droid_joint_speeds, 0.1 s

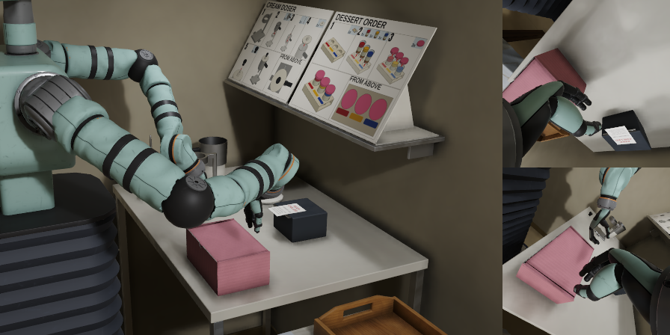R joints 37 54 -40 92 117 -80 -33, 444 -219 160, 0 0 -100, 10 100 0, 16, tips 12 25 104, 18 54 105, 3 54 105. L joints 84 27 -110 100 48 -60 -24, 480 26 128, 93 5 -37, 32 41 85, 34, tips 13 -16 104, 18 -62 106, 3 -63 105. Torso joints 378. Base. Camera -151 -1417 765, 41 85 -33, 90 -44 1

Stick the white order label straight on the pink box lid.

[0.00, 0.00, 0.00, 0.01, 0.00, 0.00, 0.01, 0.80, 0.000, 0.000, 0.000, 0.000, 0.000, 0.000, 0.000, 0.000, 0.000, 0.02, -0.62, -0.35, -1.14, 0.13, 0.21, -0.94, 0.58, 0.000, 0.000, 0.000, 0.000, 0.000, 0.000, 0.000, 0.000, 0.000, 0.000, 0.000, 0.000, 0.00]
